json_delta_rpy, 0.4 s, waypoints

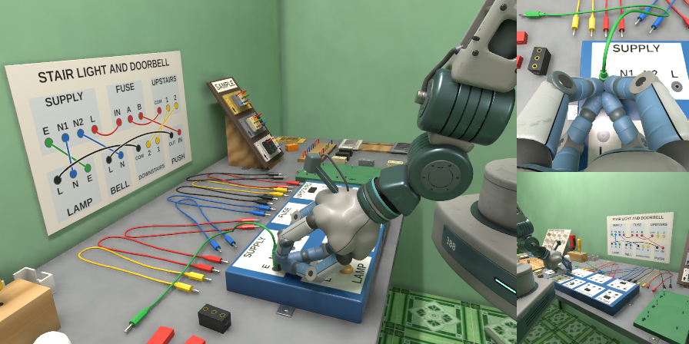R 423 -63 67, 62 -42 -66, -78 -32 -54, 0, tips 0 -11 157, 14 0 159, 0 8 156, -10 0 156. Base. Camera 551 448 396, -16 -93 -33, -98 18 -5

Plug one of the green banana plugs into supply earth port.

{"arm": {"position": {"x": -0.5, "y": -1.0, "z": -1.5}, "rotation": {"roll": 0.1, "pitch": 0.3, "yaw": -0.1}, "grip": 0.11, "thumb": {"thumb_x": 0.0, "thumb_y": -7.1, "thumb_z": 1.0}, "index": {"index_x": 4.0, "index_y": 0.0, "index_z": -1.6}, "middle": {"middle_x": 0.0, "middle_y": 9.3, "middle_z": 2.2}, "ring": {"ring_x": -7.5, "ring_y": 0.0, "ring_z": 1.2}}, "base": {"forward": 0.3, "left": 0.0, "turn_left": 0.0}}
